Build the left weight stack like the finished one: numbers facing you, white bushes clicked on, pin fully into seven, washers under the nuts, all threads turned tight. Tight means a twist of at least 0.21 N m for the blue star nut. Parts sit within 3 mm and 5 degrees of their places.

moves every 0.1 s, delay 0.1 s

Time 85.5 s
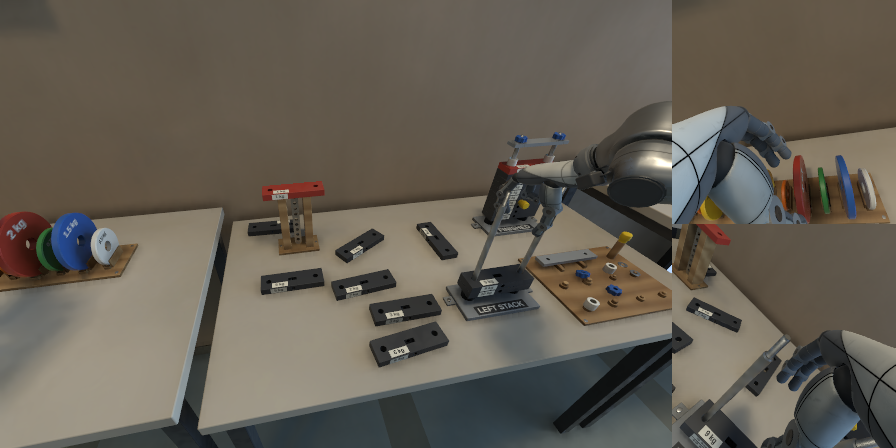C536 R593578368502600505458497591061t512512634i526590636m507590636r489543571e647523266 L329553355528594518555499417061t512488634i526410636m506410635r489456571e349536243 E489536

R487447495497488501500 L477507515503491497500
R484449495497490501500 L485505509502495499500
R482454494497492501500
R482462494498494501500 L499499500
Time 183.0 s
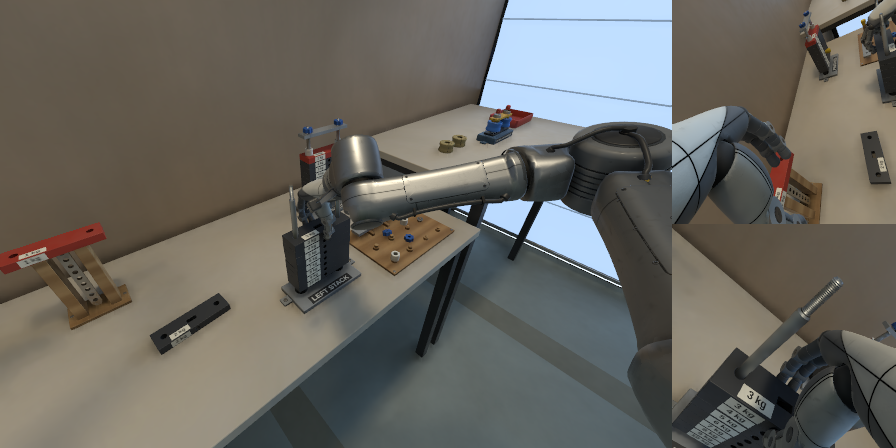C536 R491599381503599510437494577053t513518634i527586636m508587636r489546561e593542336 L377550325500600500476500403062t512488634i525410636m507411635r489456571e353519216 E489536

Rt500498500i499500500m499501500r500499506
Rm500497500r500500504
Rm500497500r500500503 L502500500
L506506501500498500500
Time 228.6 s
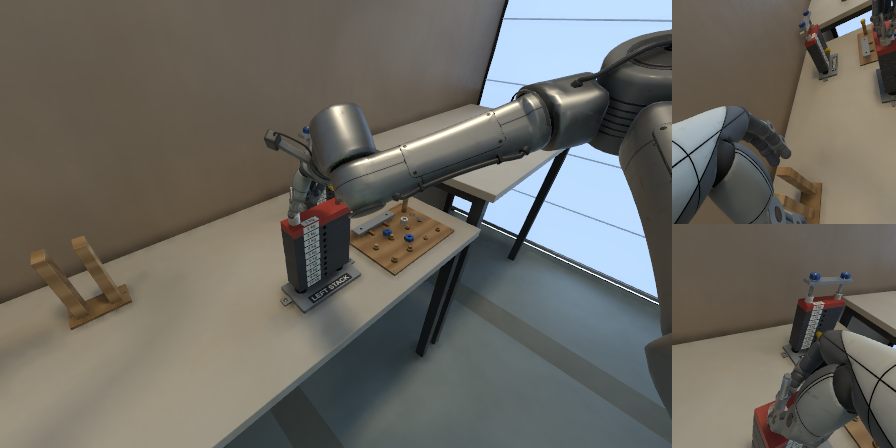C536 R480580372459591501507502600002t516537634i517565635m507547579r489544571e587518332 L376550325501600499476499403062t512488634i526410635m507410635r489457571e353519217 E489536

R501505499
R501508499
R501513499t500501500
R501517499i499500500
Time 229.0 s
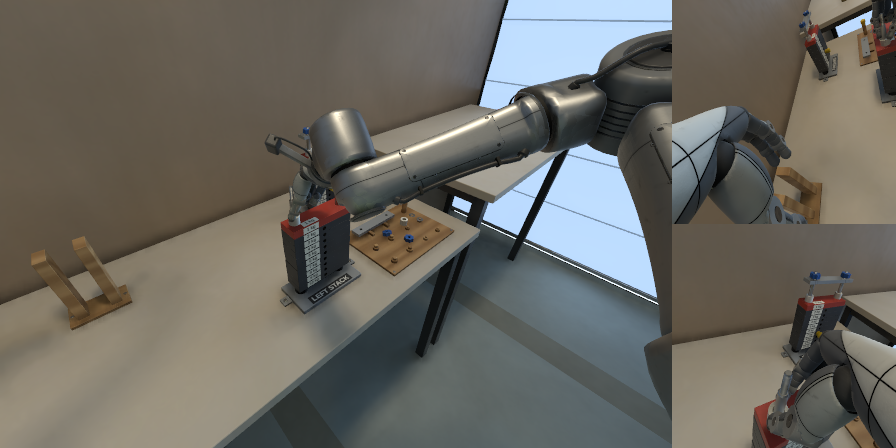C536 R480581372458591502507501600004t516536635i517565635m507547580r489544571e587519333 L376551325501600499476500403062t512488634i526410635m507410635r489457571e353520217 E489536

R501521498
R501521498
R501520498i498502501
R501514499t501508498i499499500m500500499
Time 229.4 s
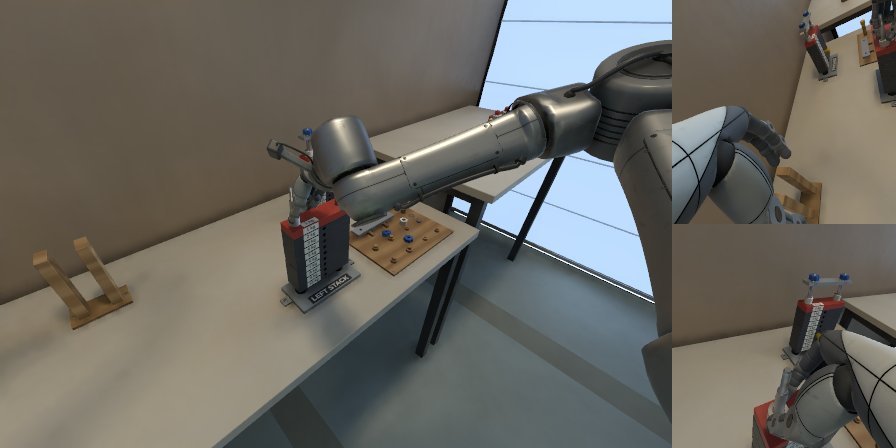C536 R480582373457590504507499600005t516535635i518564634m507547580r489544571e587521334 L376551326501600500476500403062t512488634i526410635m507410635r489457571e352520219 E489536

R501507499t501510497i500496499m500500497r500500498
R501502499t501510497r500500497
R501497498t501509498m500500497r500500497
R501496498t500508498i500496499m500500497r500500497
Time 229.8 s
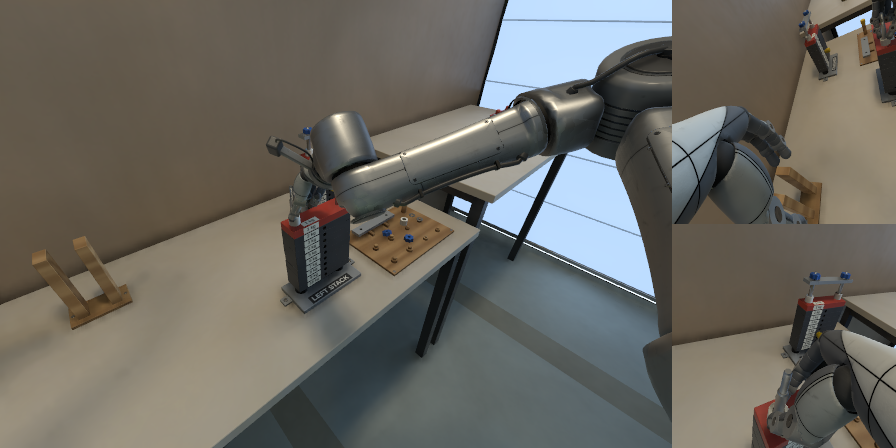C536 R480582372458591502507501600002t516537634i518563634m507547578r489544569e587520333 L376551326501600499476499403062t512488634i526410635m507410635r489457571e353520218 E489536

Rt501508498i501495499m500500497
Rt501509497i501493498m500500497r500501498
Rt500510497i501491497m500500497r500501497
Rt501508498i501493498r500500498
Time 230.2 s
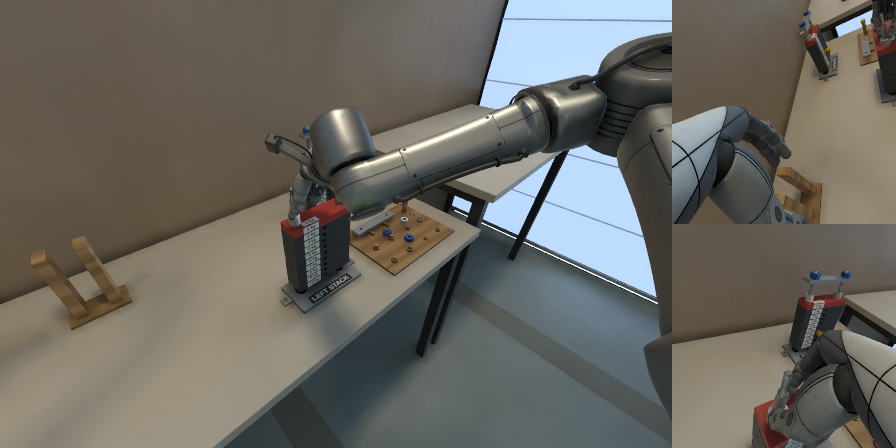C536 R480581372459591501507502600000t517540634i517563635m507547574r489544566e587519332 L376550325501600499476499403062t512488634i526410635m507410635r489457571e353519217 E489536

Rt500502499i500498499m500500501r500499501
Rt500499500i500501500m500500502
hold
Rt500499500i500501500
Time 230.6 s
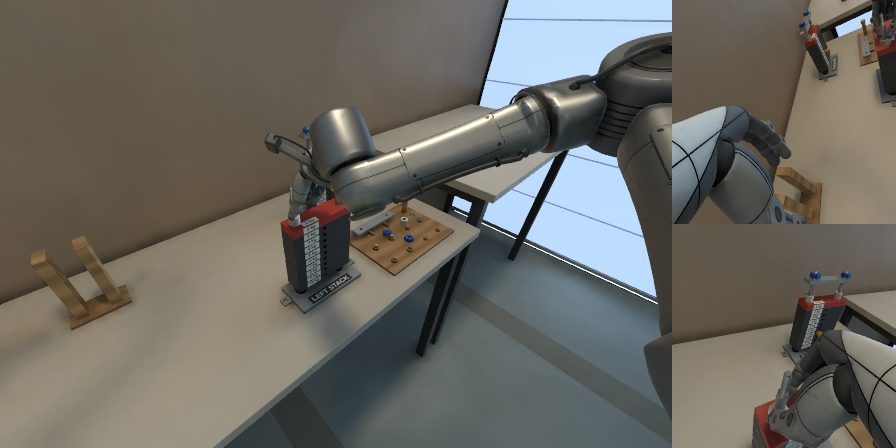C536 R480581372459591501507502600002t517538634i517565635m507547575r489544566e587519332 L376550325501600499476500403062t512488634i526410635m507410635r489457571e353519217 E489536

Rt500499500i500501500
Rt500497500i500503500
Rt499492500i500507500m500500502r500500502
Rt498489500i499510500r500500503
Rm500499503r500500504
Rm500500502
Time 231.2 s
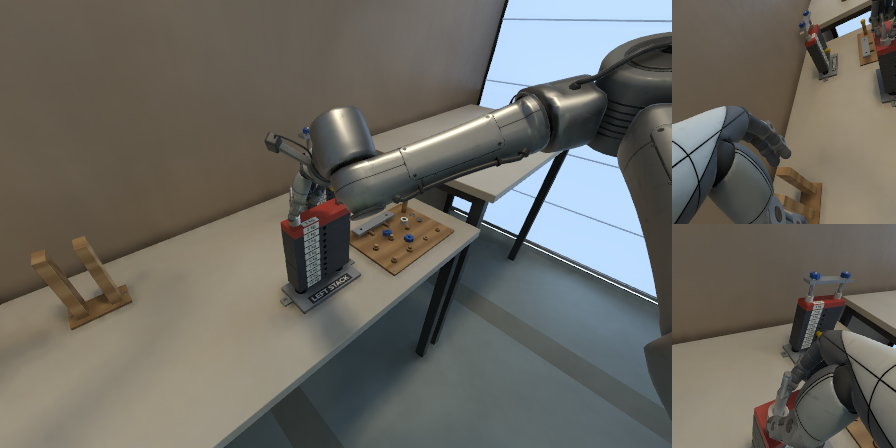C536 R480581372459591501507502600013t515530634i517572635m507548576r489544568e587519332 L376551325501600499476499403062t512488634i526410635m507410635r489457571e353519217 E489536

Rm500500502r500500502
Rt500499500m500500502
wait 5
R501501499
R501504499
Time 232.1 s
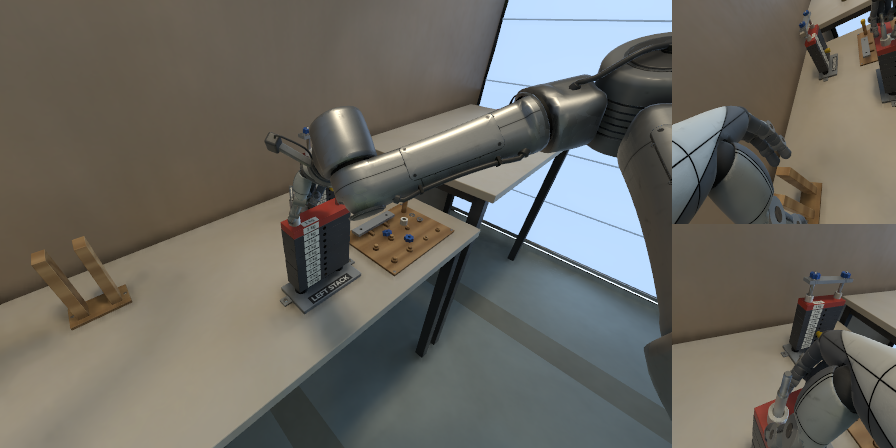C536 R480581372459591501507502600020t514526634i516576635m507547580r489544571e587519332 L376551325501600499476499403062t512488634i526410635m507410635r489457571e353519217 E489536

R501507499
R501508499e498503502
R502507499
R501504499
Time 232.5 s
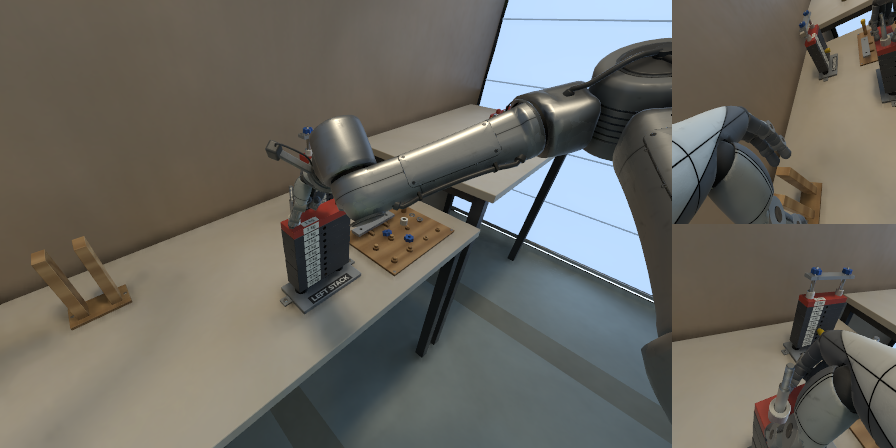C536 R480584372459591501507502600020t514526634i516576635m507547580r489544571e587520333 L376551325501600499476499403062t512488634i526410635m507410635r489457571e353520217 E489536

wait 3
Rt501503500i500498500
Rt501504500i500497500
Rt501504500
Rt501503500i500497500
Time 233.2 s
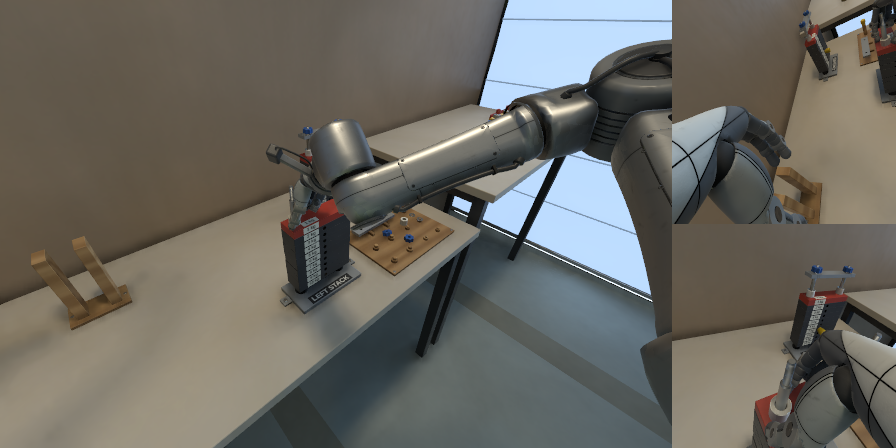C536 R480585372459591501507502600017t515528634i516575635m507547580r489544571e587521333 L376551325501600499476499403062t512488634i526410635m507410635r489457571e353519217 E489536

Rt501503500i500497500
Ri500497500
Rt501503500i500497500
Ri500497500
Rt500500501i500497500
Rt500501500i500499500
Rt500502499m500500498r500500498
Rt500504499i500497499m500500497
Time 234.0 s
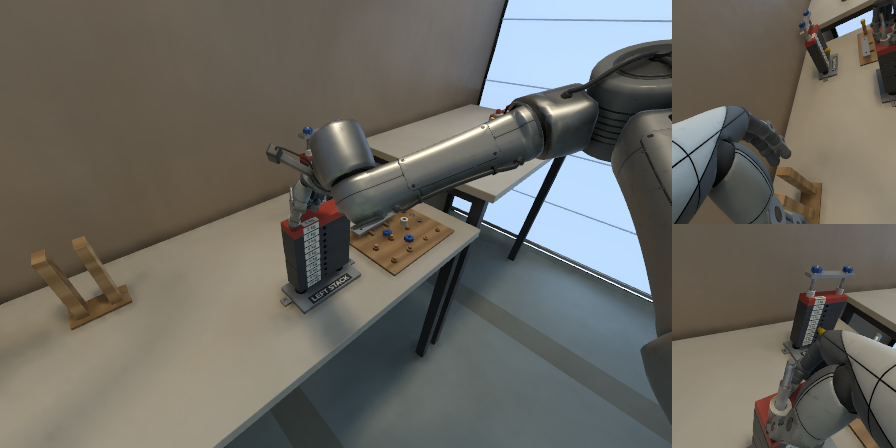C536 R480585372459591501507502600010t516532634i517570635m507547579r489544570e587520333 L376551325501600499476499403062t512488634i526410635m507410635r489457571e353519217 E489536

Rr500500497
Rm500500498
R502498499
R502495499
R501493499
R501492499
